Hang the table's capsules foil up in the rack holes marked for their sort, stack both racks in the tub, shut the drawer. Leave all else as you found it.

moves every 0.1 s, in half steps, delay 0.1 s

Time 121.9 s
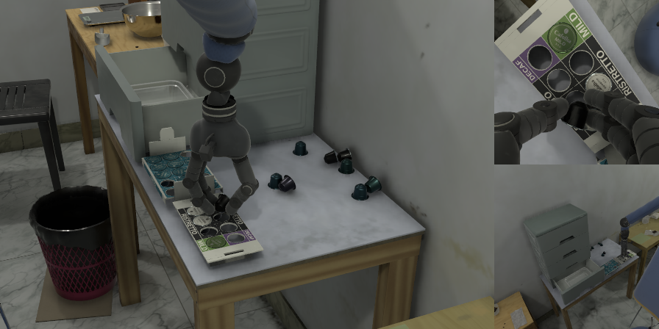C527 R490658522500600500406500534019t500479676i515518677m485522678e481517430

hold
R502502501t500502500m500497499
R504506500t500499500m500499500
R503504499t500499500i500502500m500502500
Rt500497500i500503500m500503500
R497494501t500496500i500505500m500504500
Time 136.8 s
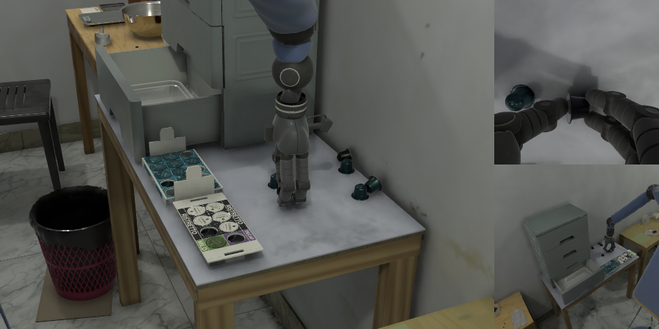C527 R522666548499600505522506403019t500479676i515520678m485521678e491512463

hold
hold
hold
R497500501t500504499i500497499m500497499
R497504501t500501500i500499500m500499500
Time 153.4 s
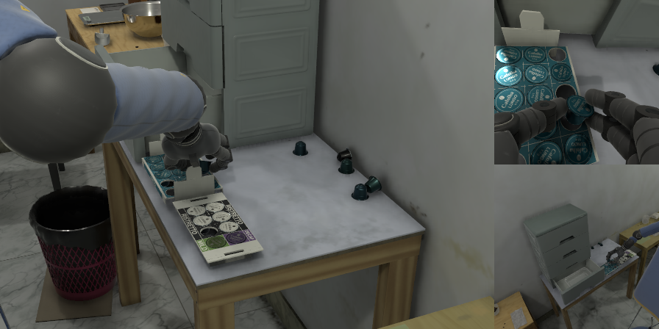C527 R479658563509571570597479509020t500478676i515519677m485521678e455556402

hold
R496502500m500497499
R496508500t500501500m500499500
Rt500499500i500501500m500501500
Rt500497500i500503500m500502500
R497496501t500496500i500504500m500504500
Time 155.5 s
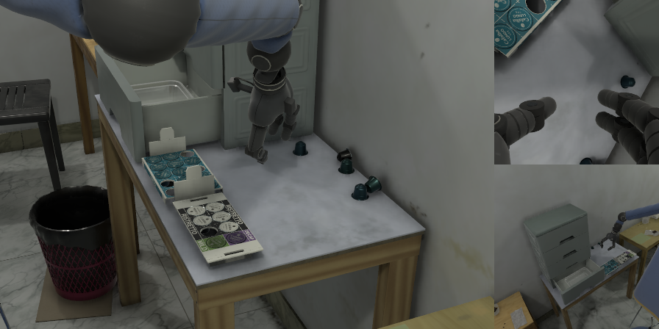C527 R520645559503591540537462585050t500463676i515535678m485536678e479535431

R612506492467428480500e554460626
R610506491468428483500e547460632
R608504491469428485500e538462637
R601506492472434490500e531470645
R574514494479450493500e521484621
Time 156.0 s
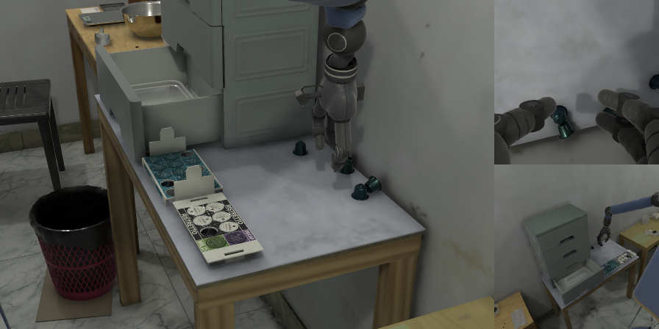C527 R551648555499599515468486594050t500463676i515535678m485536678e491524465

R546522498486468496500e510502591
R520536498493484497500
R503546499
R496538498
R497524501
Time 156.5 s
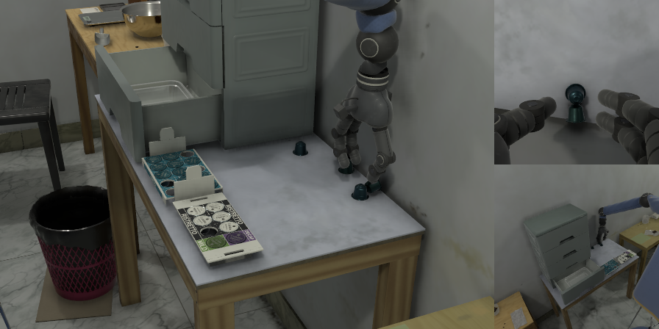C527 R560657554498600506449494586050t500463676i515535678m485536678e492527477

hold
hold
hold
R496498500
hold
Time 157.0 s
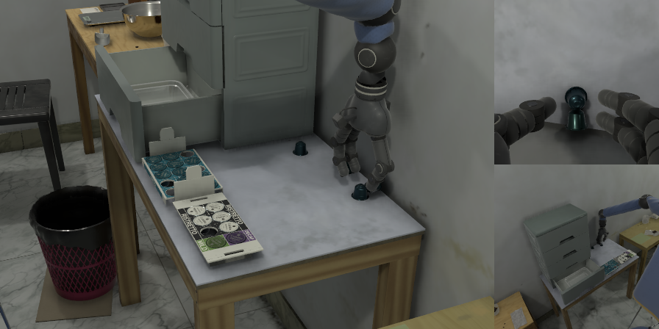C527 R560659554499600506449494586050t500463676i515535678m485536678e491528477

R497498501
R497506501t500507500i500492500m500492500
R496524500t500511500i500488500m500488500
R496534500t500511500i500488500m500488500
R497530501t500511500i500489500m500489500
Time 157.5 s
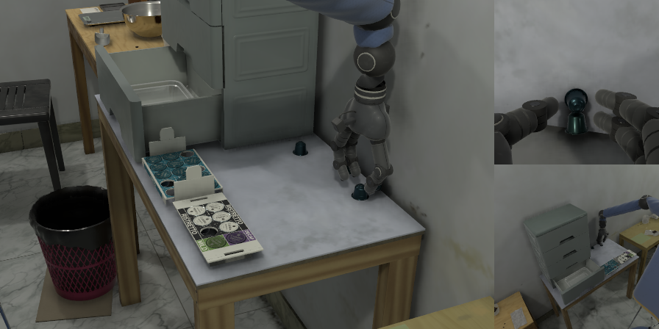C527 R560664554498600506449494586034t500471676i515527678m485528678e491532479

R497518501t500502500i500498500m500498500
Rt500501500i500498500m500497500
Rt500501500
R497496501t500504499i500496499m500496499
Rt500505499m500496499
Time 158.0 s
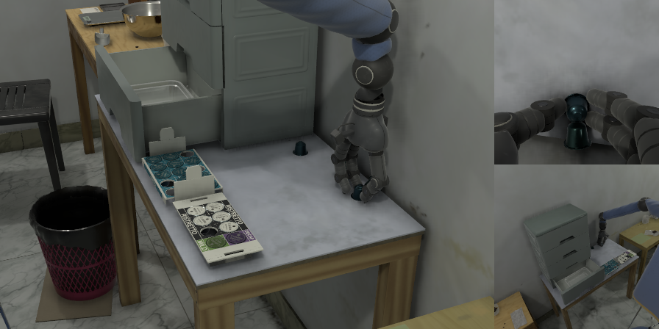C527 R560667554499600506449494586022t500477676i515521678m485521678e491533480

hold
R498488499m500496499
R498474499i500499500m500495499
R494464500502504501500
R487466501507510505500i500499500
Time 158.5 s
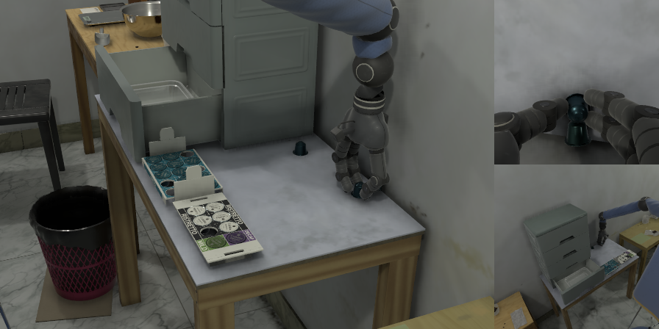C527 R560664554499600506450494586019t500479676i515518677m485521678e491531477

R477476503517522511500i500499500m500495498
R461488510528536520500t500504499
R450496510535548532500i500499500
R446498510536552539500e476556427
R445500512536552543500e469564429
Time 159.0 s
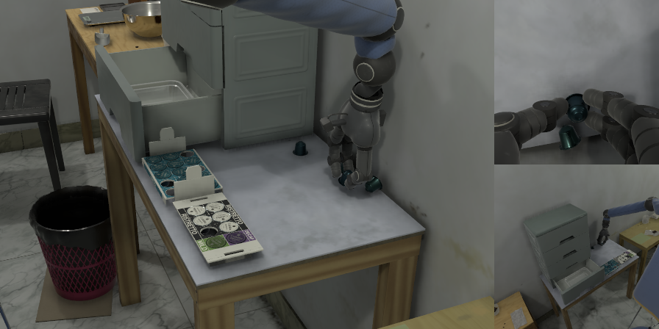C527 R551660557486594530482468593018t500479676i515517677m485521678e487539459

R444498514537550548500e466574436
R445500512534548553500e463578448
R445500512533546557500e463582459
R444502514531540561500
R445502512530536564500
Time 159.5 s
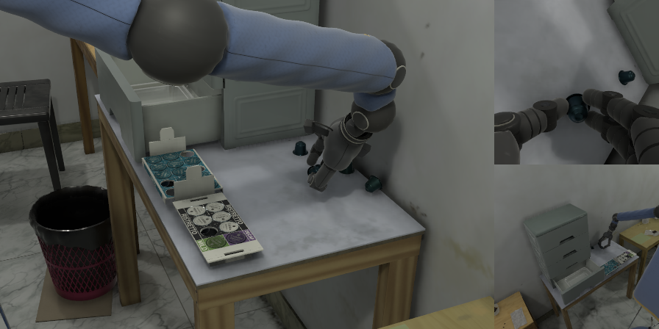C527 R536660561469568566544449574018t500479676i515516677m485521678e477559443

R447504513527532565500
R450504512524524562500
R461508510519516547500
R475514507512510529500
R485516505507504514500
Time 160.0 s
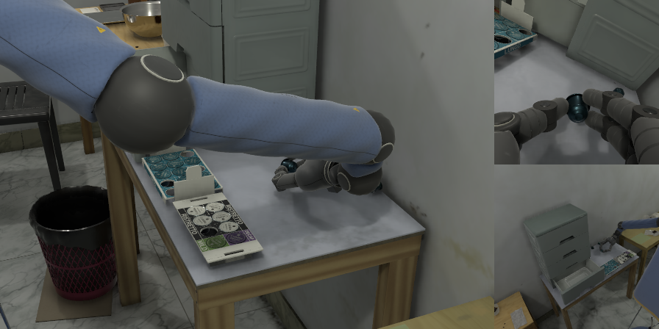C527 R524661564460534585581469550018t500479676i515516677m485521678e468577443

R492514503
R496512500
hold
hold
hold
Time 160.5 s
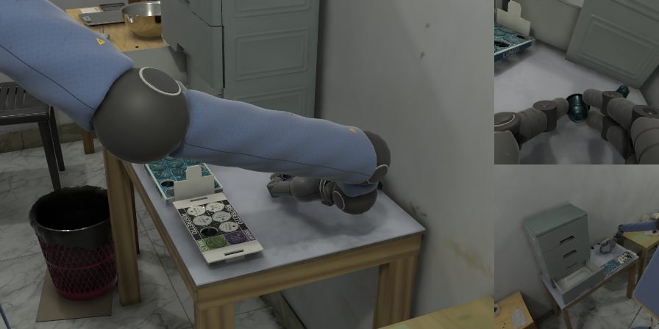C527 R523664565460531586582471549018t500479676i515516677m485521678e468578445

R497506501t500502499m500497499
R498512499t500501500m500499500
R498508499t500498500i500502500m500502500
R497500497498500499500t500497500i500503500m500503500
R496496498491500496500t500496500i500505500m500504500
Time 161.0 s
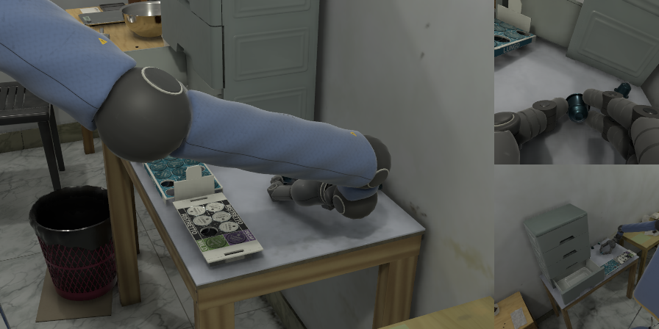C527 R524666564460531586582471549021t500477676i515518677m485523678e468579446

R497494501482500492500t500492500i500510500m500507500
R496490505469500485500t500491500i500513501m500509500
R495486507458498476500t500492500
R495484507451498473500e524444484
R494486508447498471500i500503500
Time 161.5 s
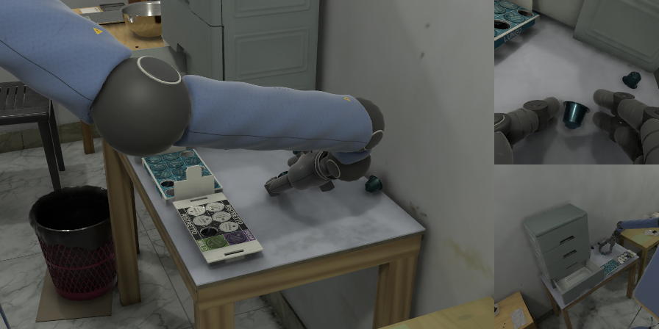C527 R523665565467562571577475558043t500467676i515531678m485532678e471570439

R494488508446498473500
R494490508446496473500i500501500
R494492508446496473500
R494492510446496473500
R494492510446496473500e541458599
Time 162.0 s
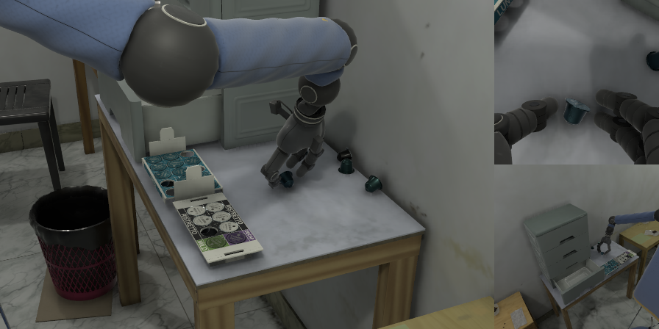C527 R523665566486594530571488569045t500466676i515532678m485533678e480558451

R494494510449498477500e541450610
R494494508462498482500e534448594
R496496505474498489500e525454571
R497496501485500494500
hold
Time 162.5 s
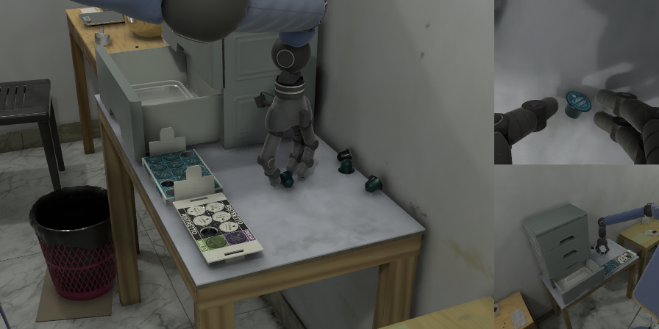C527 R523664566500600500569500572045t500466676i515532678m485533678e487546470

hold
hold
hold
hold
R495508502500508500500t500508500i500492500m500491499e502496510
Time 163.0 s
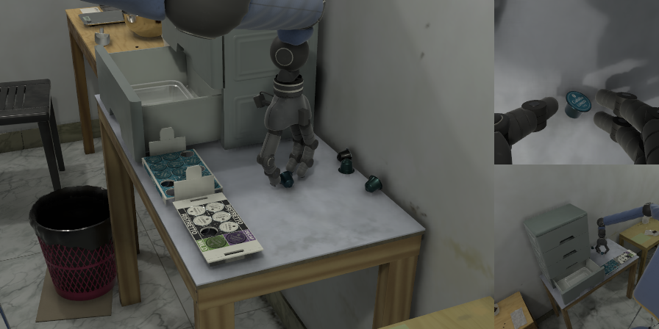C527 R523664566500600500569500572045t500466676i515532678m485533678e487546471

R492516503500516500500t500512500i500488500m500487499e504490512
R493512501500512500500t500512500i500488500m500487500e502494510
Rt500501500i500499500m500499500
Rt500504499i500497499m500497499
hold
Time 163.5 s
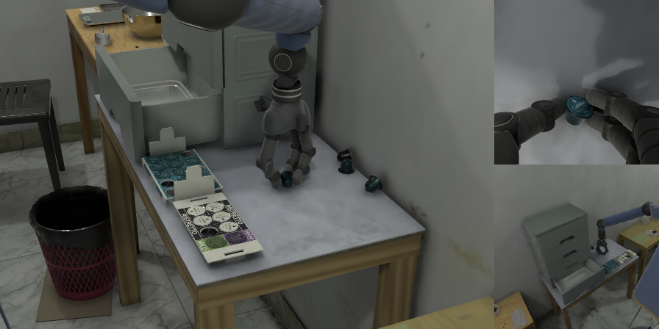C527 R522667567500600500575500566025t500476676i515522678m485523678e488544472

Rt500506499i500496499m500495499
R497494501t500504499
R497484501t500503499
R497472501i500498500m500495499
R497448501e507470499
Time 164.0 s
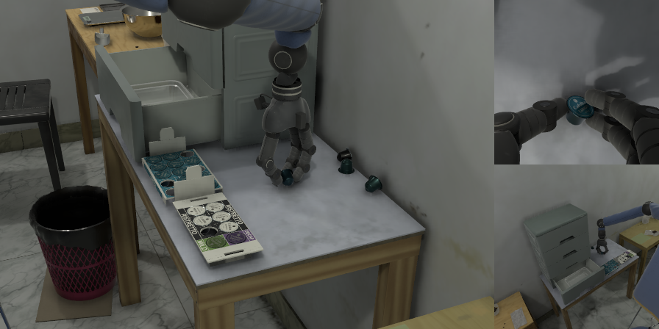C527 R522664567500600500575500566020t500479676i515519677m485522678e488543471

R499426502e512436496
R497410501e514416497
R493408497501500503500e512414496
R473420491502496505500e505420478
R449440483508492508500e499444456
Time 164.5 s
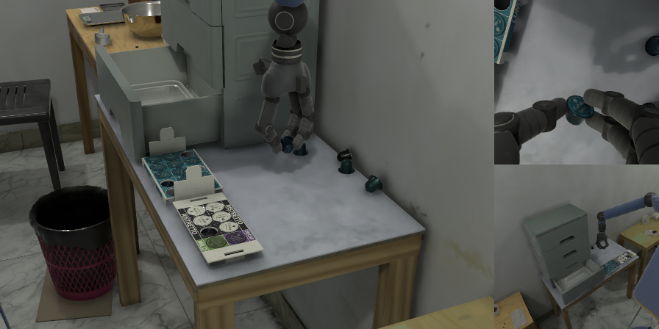C527 R519643566499600501574500567019t500478676i515517677m485522678e491521467

R423464472512488512500e490482431
R402482466515484515500e482508417
R393492465517484516500e478512411
R392498464518484514500
R392498464518482514500e466538404
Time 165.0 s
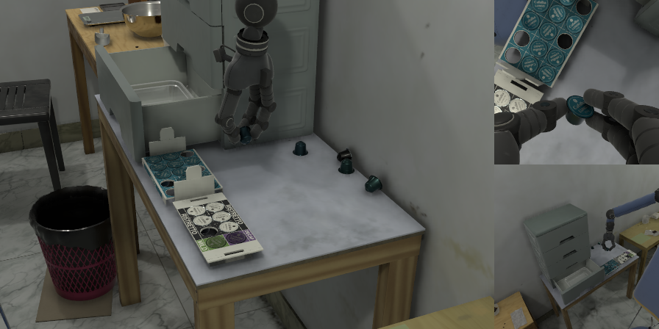C527 R494638557487598514564497577019t500478676i515517677m485522678e486520444

R393496464520482515500
R393502464520484515500
R400504465519486512500
R420516473516488509500
R444530483512492507500e477524462
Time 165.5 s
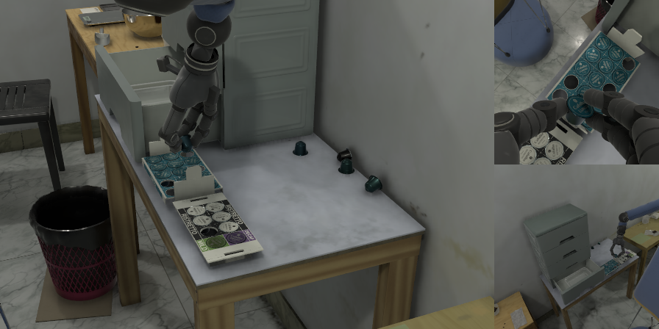C527 R467639548475593528553489584019t500478676i515517677m485522678e476528423

R471546492507496505500e487526484
R490560498e496528500
R497562501
R497554501
R496538498t500503499m500494498
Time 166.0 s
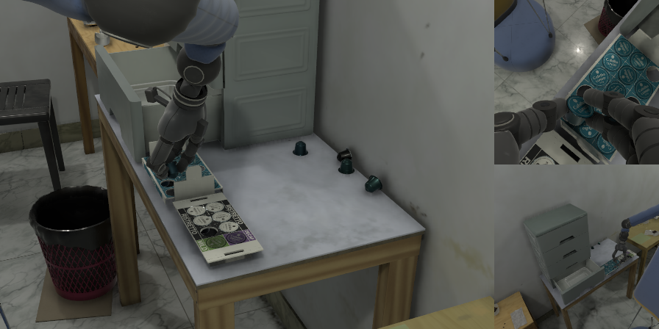C527 R463654548472591530552488585019t500478676i515517677m485522678e475535423

R496522498
hold
R497500501
hold
hold
R497502501m500496499
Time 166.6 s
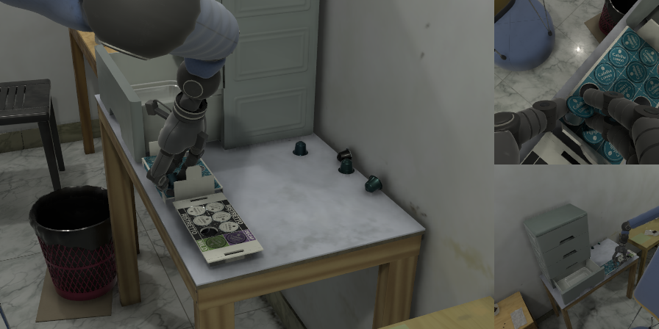C527 R463658547472591530552488585019t500478676i515517677m485522678e475537423

R495504502t500501500m500499500
R495502502t500499500i500501500m500501500
R497500501t500498500i500503500m500502500
R499496502t500496500i500504500m500503500
R497490501t500495500i500505500m500504500
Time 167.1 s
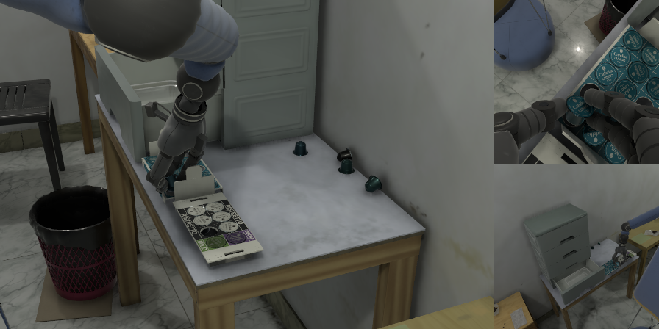C527 R463659548472591530552488585023t500476676i515520677m485524678e475537423

R497480501t500488500i500514501m500511500
R497470501t500489500i500514501m500510500
R498450499
R500430500500498500500e500466489
R505420504e503458493
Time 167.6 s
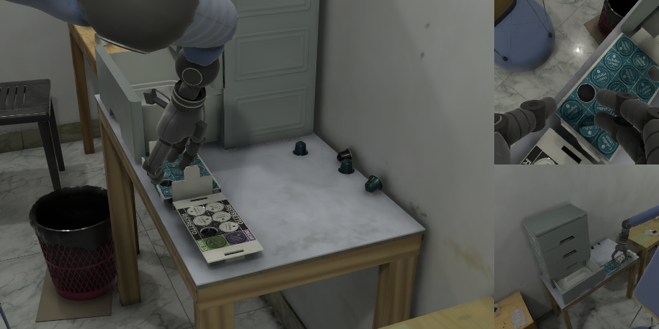C527 R463648547473591530552487585049t500464676i515534678m485535678e475532421

R514428504499494497500i500501500e504462495
R539450505501486492500i500501500e508472508
R566474508502476486500e513480521
R584492511501470483500e519484534
R597504512501466481500e521484539
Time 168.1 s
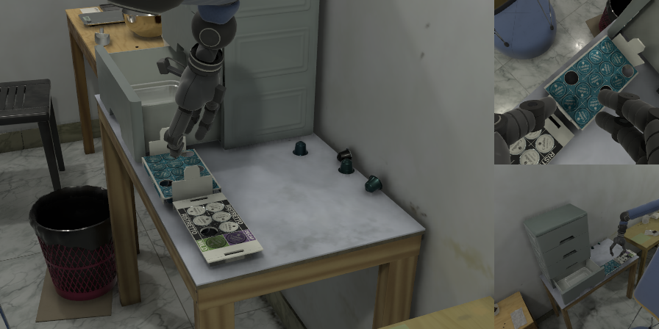C527 R477637549477593527535482592049t500464676i515535678m485535678e478524425

R601506512502464479500e523484544
R601506512500464478500e522484546
R601504512498464478500
R600504513498464478500
R600506513498464478500
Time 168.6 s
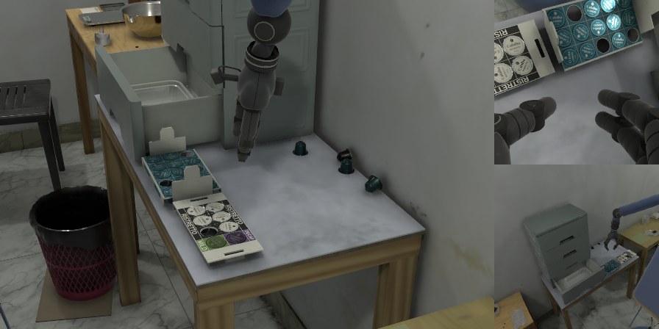C527 R507639552486597521498478598049t500464676i515535678m485535678e484520438

R601508512498464480500e517486553
R601508512498464480500e520482560
R603506512496464479500
R603504512495462481500
R601506512493462480500
